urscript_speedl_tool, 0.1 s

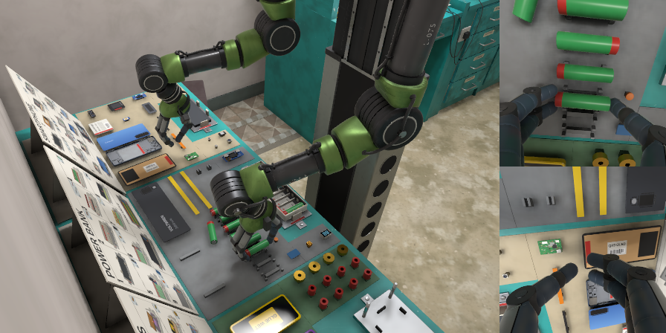R -214 778 985, -12 99 -7, -81 -14 -56, 11, tips 0 -15 145, 12 14 146, -12 14 147. L 30 834 637, 0 100 0, 83 0 56, 60, tips 0 39 145, 12 -38 147, -12 -38 147. Base. Camera 1670, 1 67 74, 100 -2 0

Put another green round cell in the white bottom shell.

speedl(in_tool([0.000, 0.000, 0.000, 0.00, 0.00, 0.00]), a=5) # right
rq_move(233) # right
set_thumb([0.000, 0.000, 0.000]) # right
set_index([0.000, 0.000, 0.000]) # right
set_middle([0.000, 0.000, 0.000]) # right
speedl(in_tool([0.062, 0.124, -0.089, 0.08, 0.04, -0.04]), a=5) # left
rq_move(163) # left
set_thumb([0.000, 0.000, 0.000]) # left
set_index([0.000, 0.000, 0.000]) # left
set_middle([0.000, 0.000, 0.000]) # left
set_base([0.000, 0.000, 0.00])
